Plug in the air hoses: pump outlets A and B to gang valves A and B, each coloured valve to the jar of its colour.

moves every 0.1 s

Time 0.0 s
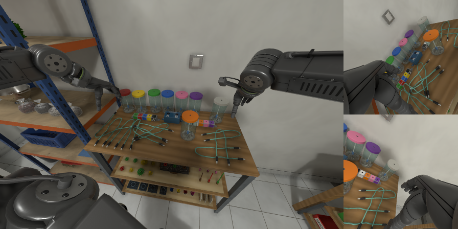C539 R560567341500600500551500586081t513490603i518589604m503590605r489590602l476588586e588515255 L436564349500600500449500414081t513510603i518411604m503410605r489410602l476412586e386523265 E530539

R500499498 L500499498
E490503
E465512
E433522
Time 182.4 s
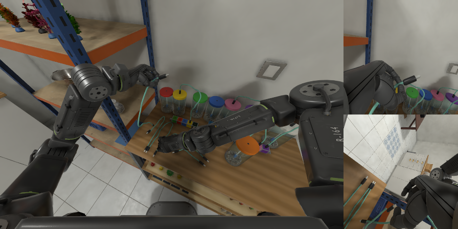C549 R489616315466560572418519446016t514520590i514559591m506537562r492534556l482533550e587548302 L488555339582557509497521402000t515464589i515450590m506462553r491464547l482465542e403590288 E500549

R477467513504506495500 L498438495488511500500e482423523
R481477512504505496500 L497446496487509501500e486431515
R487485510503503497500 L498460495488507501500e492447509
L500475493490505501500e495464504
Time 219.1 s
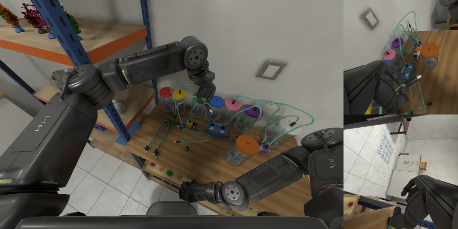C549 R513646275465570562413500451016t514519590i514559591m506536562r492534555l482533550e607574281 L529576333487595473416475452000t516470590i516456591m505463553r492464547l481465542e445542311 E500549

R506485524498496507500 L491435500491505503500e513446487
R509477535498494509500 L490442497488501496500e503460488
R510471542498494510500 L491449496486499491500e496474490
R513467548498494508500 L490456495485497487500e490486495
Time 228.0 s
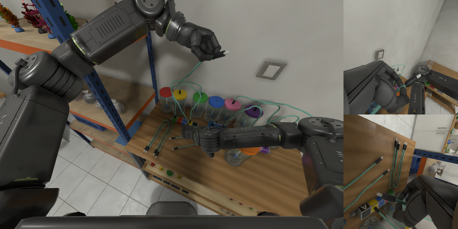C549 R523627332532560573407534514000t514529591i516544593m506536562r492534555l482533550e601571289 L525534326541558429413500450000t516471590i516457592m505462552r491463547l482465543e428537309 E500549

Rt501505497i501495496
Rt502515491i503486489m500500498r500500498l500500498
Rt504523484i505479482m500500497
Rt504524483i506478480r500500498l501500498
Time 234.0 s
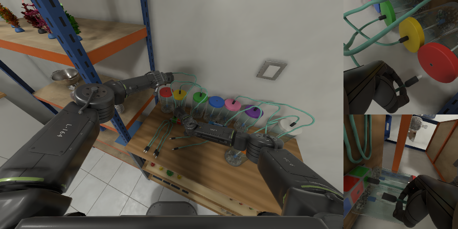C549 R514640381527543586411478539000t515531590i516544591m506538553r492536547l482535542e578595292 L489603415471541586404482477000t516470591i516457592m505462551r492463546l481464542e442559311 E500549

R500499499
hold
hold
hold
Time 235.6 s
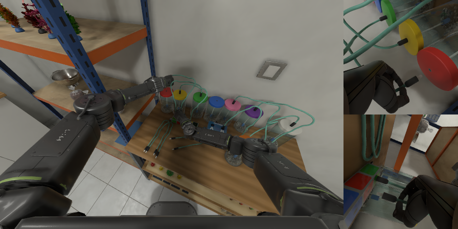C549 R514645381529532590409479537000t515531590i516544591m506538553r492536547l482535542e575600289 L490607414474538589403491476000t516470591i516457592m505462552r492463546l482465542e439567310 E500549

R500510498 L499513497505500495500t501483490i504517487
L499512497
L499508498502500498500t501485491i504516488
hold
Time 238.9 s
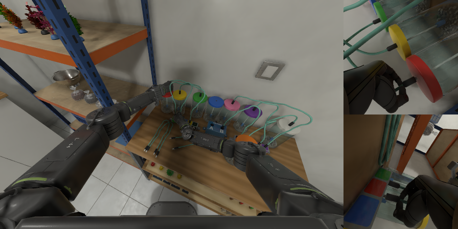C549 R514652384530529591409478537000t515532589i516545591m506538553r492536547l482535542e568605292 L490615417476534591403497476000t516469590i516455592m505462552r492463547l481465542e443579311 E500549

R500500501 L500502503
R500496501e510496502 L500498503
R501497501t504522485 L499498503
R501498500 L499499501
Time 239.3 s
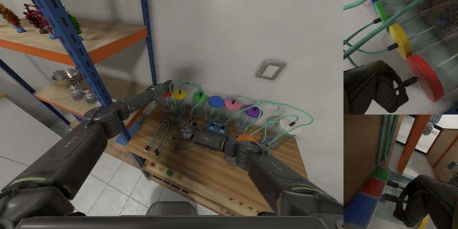C549 R514650382530531590409479537000t515531589i516545591m506538553r492536547l482535542e570603290 L490614415476536590403496476000t516468590i516455592m505462552r492463547l481465543e441577309 E500549

hold
hold
hold
R501499497 L499499498
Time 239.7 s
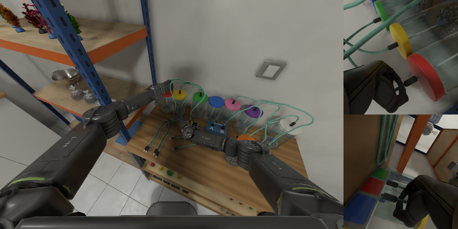C549 R514650381530531590409479537000t515531589i516545591m506538553r492536547l482535542e571603289 L490614415476535590403496476000t516468590i516455592m505462552r492463547l481465543e441577308 E500549

R502499496 L498499498
R503510497 L498509499
R503521499 L497520500
R502522500 L498521500
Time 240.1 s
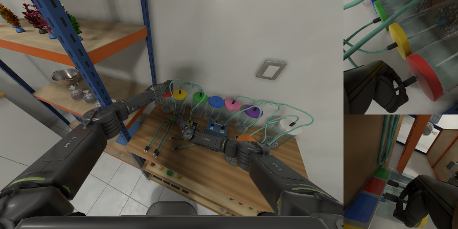C549 R515651381530530591409479537000t515532589i516545591m506538553r492536547l482535542e570604290 L489615415476535591403497476000t516468590i516455592m505462552r492463547l481465543e441578309 E500549

L498518501
L499508503
R500513502 L499499504
R500503501 L499497504
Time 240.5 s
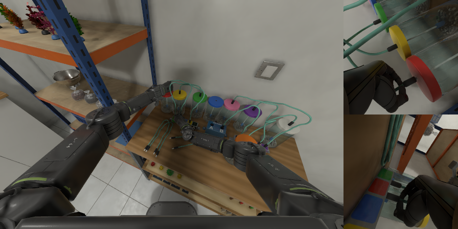C549 R515653383530530591410478537000t514532590i516546591m506538553r492536547l482535542e568604291 L489615416476535591403496476000t516468590i516455592m505462552r492463547l481465543e442578310 E500549

R499493498
R499492497
R500494497
hold
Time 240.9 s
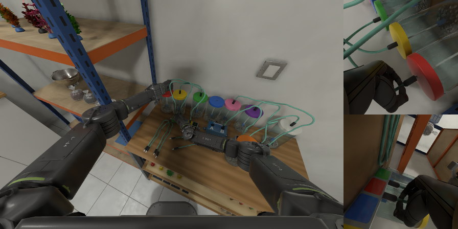C549 R514651380530531590409479537000t515532590i516546591m506538553r492536547l482535542e571603288 L489614415476536590403496476000t516468590i516455592m505462552r492463547l481465543e440576308 E500549

Rt504522484 L499500497
hold
hold
hold
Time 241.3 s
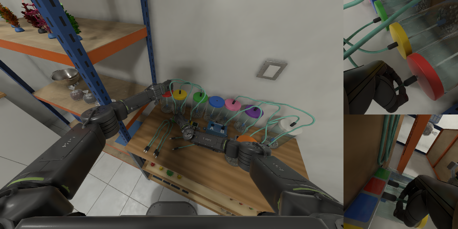C549 R515651380530530590409479537000t515532590i516546592m506538553r492536547l482535542e571603288 L489614414476535590403496476000t516468590i516455592m505462552r492463547l481465543e440577308 E500549

L499512498
L498522499
L498522499
L497518499
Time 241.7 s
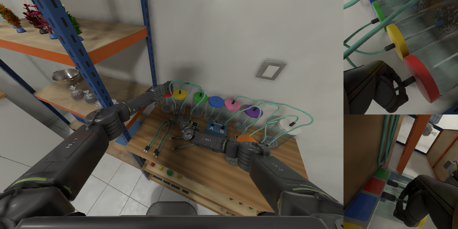C549 R515651381530530591409479537000t515532590i516545592m506538553r492536547l482535542e571604289 L489616416476535591403497476000t515468590i516454591m505462552r492463547l481465543e442579309 E500549

L499504498
L500495497
L500493497
L499494497
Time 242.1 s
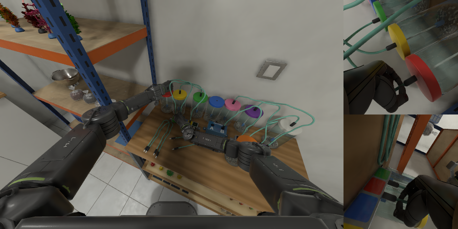C549 R515651380530530590409479537000t515532590i516545592m506538553r492536547l482535542e571603288 L489615414476536590403496476000t516468590i516455591m505462552r492463547l481465543e440577308 E500549

hold
R500498498t503519487i505479484m500500499 Lt504476480i507527475
Ri505480485 Lt503479484i506525480m500500499l500499499
Rt503521486i505478483 Lt502482488i505522484
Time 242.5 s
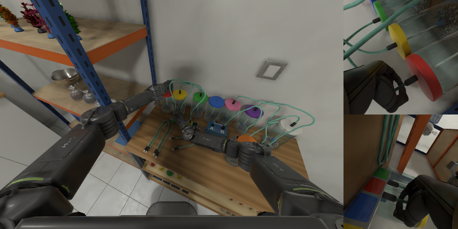C549 R514651380530531590409479537000t515532590i516545592m506538552r492536547l482535542e572603287 L489614414476535590403496476000t516468590i516455592m505462552r492463547l481464542e439577307 E500549

Rt503518487i505481485m500500501l500500501 Lt501484489i504519486m500500501l500500501
R500499498t501507495i502493494m500499505r500499501l501499503 L499499497t500494495i502507494m500501504r500502503l501501503
Rt500494500i499508499r500499505l501498506 Lt499506499i499491499m500501506r500502505l501502505
R500500498t499488502i497514500m499498507r500498508l501497505 Lt498511501i498486500m500501509l501503505
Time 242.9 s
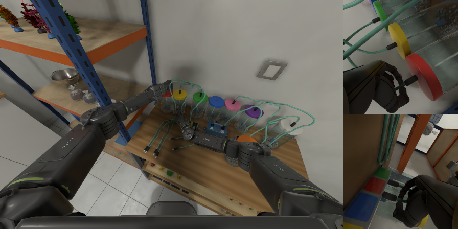C549 R515651380530530591409479537001t515529590i517549591m506537557r492535550l482533547e571603287 L489614414476535590403496475002t516471589i517451591m505463557r492465550l482466546e439578307 E500549

Rt499487502i496515500m499500506l500499504 Lt497513502i495485500m500501507r500501504l500501505
R499500498t499492500i498508500 L500500497t499507501i497492500
R498500496t500498499i500502500 L501500495i499498500r500500504l500500502
R497500492l500500501 L503500491r500500504e495499500
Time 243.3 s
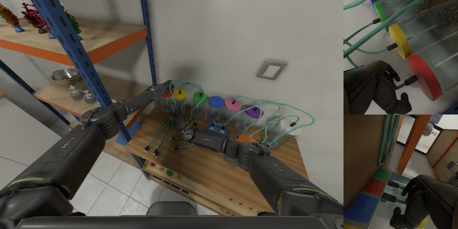C549 R514651379530531590409479537016t514519590i514560591m505537562r492534555l482533549e571604288 L489614413476535590403496476016t514481591i514440591m505464562r492466554l482467550e439578307 E500549

R495499484 L504499483r500500505l501500501e487502498
R491497476 L507498474r500500503
R488497468 L508498466r500500499
R486498462e506506491 L509497461r500500498
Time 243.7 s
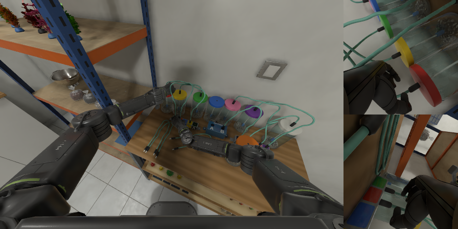C549 R511650371530531590409479537016t514519590i514559591m505537562r492534555l482533550e574605285 L492614405476535590403496476016t514481591i514441592m505464562r492466557l482467550e432580306 E500549

R486499464 L509498462
R488500469 L508499468
R492500479 L506500477
R496500488
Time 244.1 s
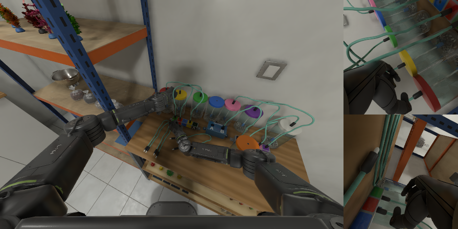C549 R507651362530530590409479537016t514519590i514559591m505537562r492534555l482533550e575607283 L494614395476535590403496476016t514481591i514441592m505464562r492466556l482467550e426583303 E500549

hold
hold
R500499499 L500499498
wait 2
R497499492496500501500 L499499486
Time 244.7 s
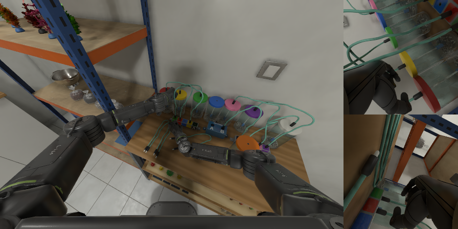C549 R507651361530530591409479537016t514519590i514559591m505537562r492534555l482533550e575608282 L494614394476535590403496476016t514481591i514441592m505464562r492466556l482467550e425583303 E500549

R493498485491500502500 L498499473499501499500
R489498480485500504500 L494499455498502497500
R487498480481499505500 L490498443497503496500
R486498482479499506500e504491509 L485498436496504495500
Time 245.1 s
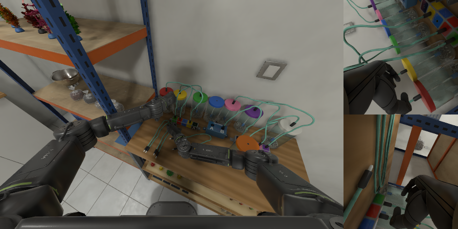C549 R504651356528545585410481540016t514519590i514559591m505537562r492534555l482533550e577607282 L493614382479538590403498478016t514481591i514441592m505464562r492466556l482467550e416586298 E500549

R486499484478499507500e502489512 L480498435494505494500e454501473
R486500485478499507500 L475498436493505492500e451497469
R486501486477499507500 L471497438493506491500
R486501487477499506500 L466497440492507491500
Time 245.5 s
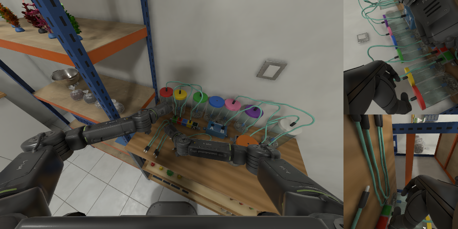C549 R500651351523564573411484543016t514519590i514559591m505537562r492534555l482533550e578603286 L486613363486545588402504483016t514481591i514441592m505464562r492466556l482467550e400586288 E500549

R486502488477499506500 L463497442492508490500
R486502488477499507500 L460498443491509489500
R486503488477499507500 L457499445490510488500
R486503488477499507500 L454499448489511488500
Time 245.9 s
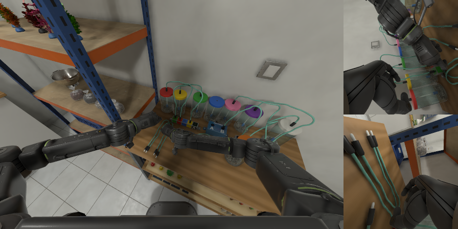C549 R494653346516585550411490545016t514519590i514559591m505537562r492534555l482533550e577599290 L472613341502555584402516492016t514481591i514441592m505464562r492466556l482467550e382580271 E500549

R486503489478499507500 L453500450489512487500
R487503489478498507500 L453501452488513487500
R487503489477498507500 L456504454488514487500
R487502489477498507500e489484515 L469513457489515491500
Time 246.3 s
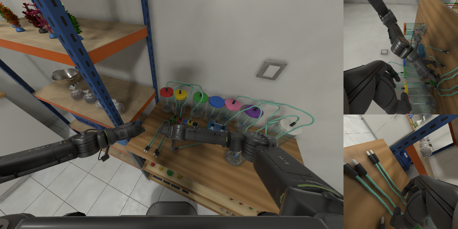C549 R490655343509595529411494546016t514519590i514559591m505537562r492534555l482533550e574595294 L459613327520563575404528502016t514481591i514441592m505464562r492466556l482467550e371565251 E500549

R487503489478499507500e488486513 L486522461491516497500
R489503490480499506500 L506527471494512504500
R490502491483499506500 L521527482498507510500
R491502492484499505500 L532524490502503512500
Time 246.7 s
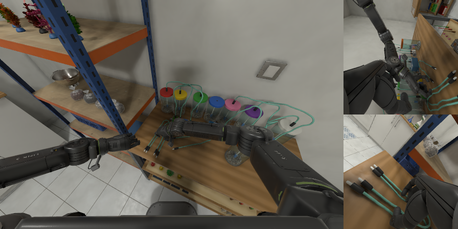C549 R484657338500600502411499545016t514519590i514559591m505537562r492534555l482533550e571591298 L456622314532569565406530515016t514481591i514441592m505464562r492466556l482467550e370563249 E500549

R491502491483499505500 L539524494504500515500e516499558
R489503490481498506500 L544526495506498519500e527495577
R488503490479498506500 L543529496507496522500e537499583
R488504490478498507500 L541531494507496524500e545513575
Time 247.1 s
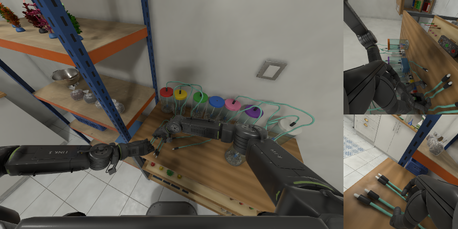C549 R480658335494598481410503543016t514519590i514559591m505537562r492534555l482533550e566591299 L470631313517570570402510514016t514481591i514441592m505464562r492466556l482467550e378563271 E500549

R490504491479498506500 L537531492506496522500e547527559
R492505493482499506500 L533530490504496518500
R494506494485499505500 L526528491503497512500
R496507496488499504500 L519525491
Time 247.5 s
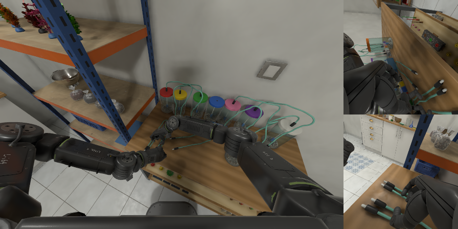C549 R476659331488590459409506541016t514519590i514559591m505537562r492534555l482533550e559595298 L481641311499567574401488510016t514481591i514441592m505464562r492466556l482467550e393573288 E500549

R498506497 L511517494
L505509496
R500500499499500500500 L502503498
hold
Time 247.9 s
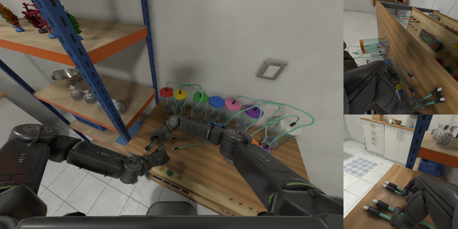C549 R476661331487587453408507539016t514519590i514559591m505537562r492534555l482533550e556597297 L483646309497567574401486509016t514481591i514441592m505464562r492466556l482467550e397578290 E500549

R501499499
hold
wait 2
R502500498 L501500500
hold
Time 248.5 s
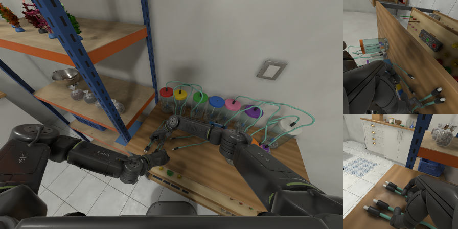C549 R476661331487587453408507539016t514519590i514559591m505537562r492534555l482533550e556597297 L484646310497567574401486509016t514481591i514441592m505464562r492466556l482467550e397578290 E500549

hold
L501499500
hold
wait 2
R498509494495499498500t500504500i500496500
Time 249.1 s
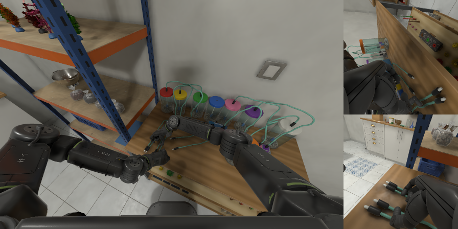C549 R476661331487587453408508539016t514520590i514559591m505537562r492534555l482533550e556597297 L484646310497567574401486509016t514481591i514441592m505464562r492466556l482467550e397577290 E500549

R496519490492498496500t500505500i500495500
R496523490492498496500
R498520493i500495500
R499513496i500495500
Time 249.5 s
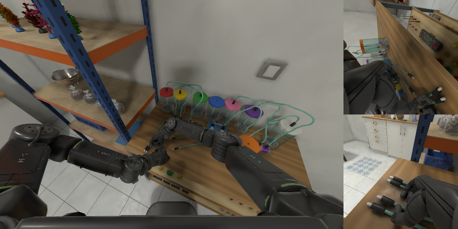C549 R475668328491583445408514537008t514524590i515554592m505537562r492534555l482533550e548599296 L484646310497567574401486509016t514481591i514441592m505464562r492466556l482467550e397577290 E500549

Rt500502500i500495500
R502502498t500502500i500495500
Rt500503500
Rt500503500i500496500
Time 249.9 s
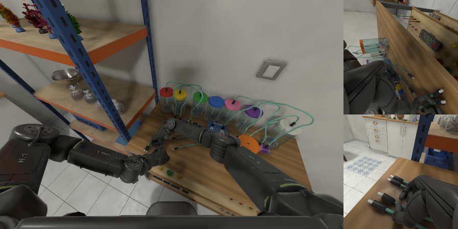C549 R475669328491584446408514537003t515527590i515548591m505537562r492534555l482533550e546599296 L484646310497567574401486509016t514481591i514441592m505464562r492466556l482467550e397578290 E500549

Rt500503500i501495500
Rt500503500
Rt500503501i501495500
Rt500504500i501496499
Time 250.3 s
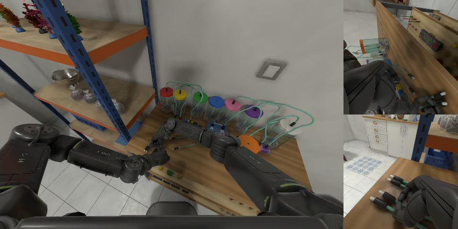C549 R475669328491584446408514537000t515529590i516544592m505537562r492533555l482533550e547599296 L484646310497567574401486509016t514481591i514441592m505464562r492466556l482467550e397578290 E500549

Ri500496499
Rt500505498i501494497
Rt502516490i503484487m500500498r500500498l500500498
Rt504525481i506477477m500500497l501500498
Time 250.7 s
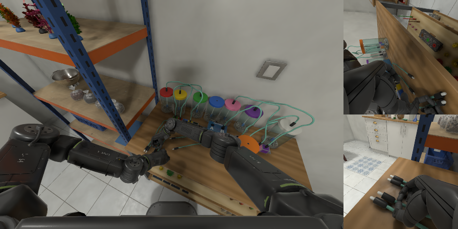C549 R475669328491584446408514537000t515530590i517543592m505537561r492534554l482533549e547599296 L484646310497567574401486509016t514481591i514441592m505464562r492466556l482467550e397577290 E500549

Rt504528478i505476473r500500497
Rm500500497l501500498
Rt505528477i507475472r500500498
Rm500500497r500500498l500500498
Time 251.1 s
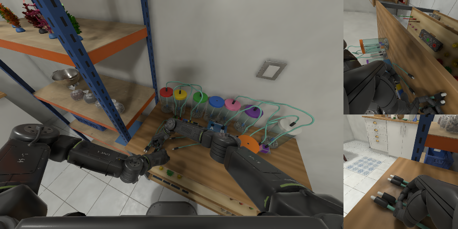C549 R475669328491583446408514537000t515531590i516543592m505537557r492533552l483533547e547599296 L484646310497567574401486509016t514481591i514441592m505464562r492466556l482467550e397578290 E500549

Rr500500498l500500498 L500500499
R502492501501501500500m500500498r500500498
R503477504502503501500m500500498r500500498l500501498
R504458508503505501500m500500498r500501498
